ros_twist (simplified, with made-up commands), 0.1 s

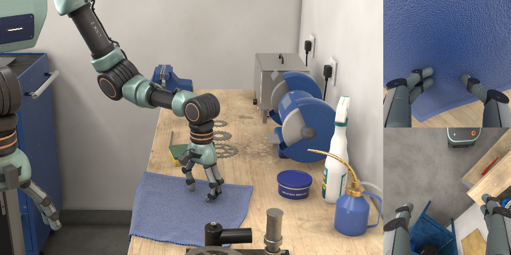R 657 -238 242, 0 0 -100, 0 100 0, 126, tips 0 -75 146, 12 74 147, -12 74 147. L 466 372 19, 0 0 -100, -100 -2 0, 54, tips 0 36 146, 12 -34 146, -12 -35 147. Camera 1372 -525 710, -67 64 -37, 69 72 0

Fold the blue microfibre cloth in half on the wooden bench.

right_twist: {linear: {x: 0.000, y: 0.000, z: 0.000}, angular: {x: 0.00, y: 0.00, z: 0.00}}
right_gripper: {position: 0.126}
right_thumb: {thumb_x: 0.000, thumb_y: 0.000, thumb_z: 0.000}
right_index: {index_x: 0.000, index_y: 0.000, index_z: 0.000}
right_middle: {middle_x: 0.000, middle_y: 0.000, middle_z: 0.000}
left_twist: {linear: {x: -0.003, y: 0.078, z: 0.004}, angular: {x: 0.00, y: 0.00, z: 0.00}}
left_gripper: {position: 0.054}
left_thumb: {thumb_x: 0.000, thumb_y: 0.000, thumb_z: 0.000}
left_index: {index_x: 0.000, index_y: 0.000, index_z: 0.000}
left_middle: {middle_x: 0.000, middle_y: 0.000, middle_z: 0.000}
